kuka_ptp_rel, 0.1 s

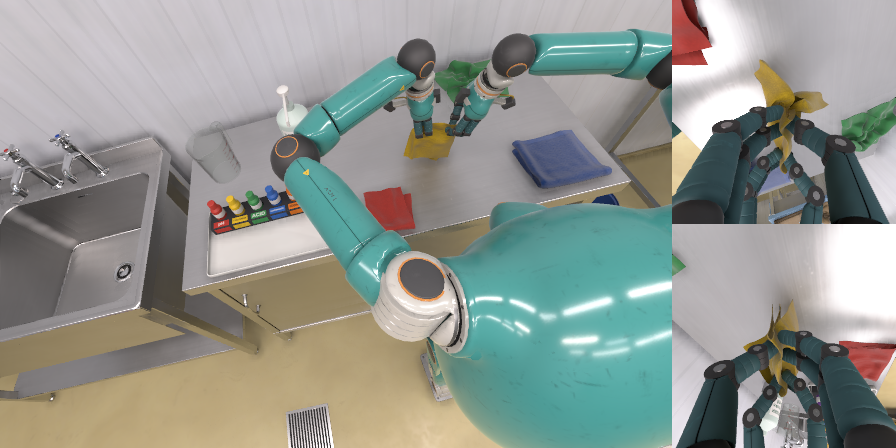R joints 89 45 -61 108 79 -83 -86, 469 -12 1037, 28 25 -93, -94 25 -22, 0, tips 0 -14 144, 12 1 144, -12 2 145. L joints 92 49 -63 100 -92 85 55, 490 58 1044, 19 -18 -96, 94 -25 23, 0, tips 0 9 146, 12 -7 145, -12 -5 147. Torso joints 483. Base. Camera -114 290 1665, 53 6 -85, -18 -97 -18

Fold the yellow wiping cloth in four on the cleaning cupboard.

R: PTP_REL {A1 0.20, A2 -0.37, A3 -0.29, A4 -0.71, A5 -0.25, A6 0.36, A7 -3.35}
L: PTP_REL {A1 -0.65, A2 1.04, A3 0.12, A4 2.08, A5 -1.60, A6 -1.00, A7 3.84}
